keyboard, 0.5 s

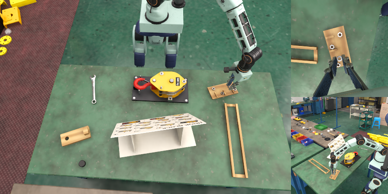R 487 1039 581, 1 100 -1, -27 1 96, 20. Base. Camera 1096, -2 90 44, 100 2 0

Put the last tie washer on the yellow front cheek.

> a22 r20 s3 q1 x8
